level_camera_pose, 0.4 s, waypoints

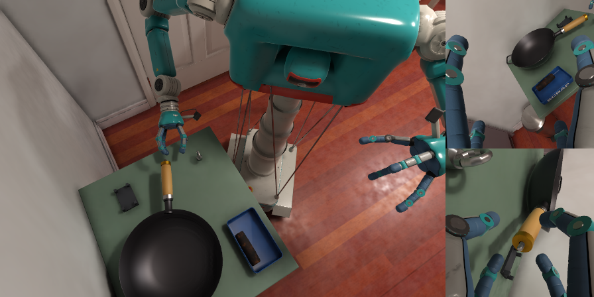R -151 804 373, 11 36 -93, -66 -67 -34, 60, tips 0 -37 123, 36 0 123, 0 36 123, -36 0 123. L 327 510 190, -90 34 -29, -35 -13 93, 126, tips 0 73 123, 73 0 123, 0 -73 123, -73 0 123. Camera 881, 1 90 43, 100 -1 0
R462701343511536407434433466060t500500500i500500500m500500500r500500500 L582627297410534471465487593126t500500500i500500500m500500500r500500500

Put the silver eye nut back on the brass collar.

R470700344524574438439462431060 L582628297411534471465487593126
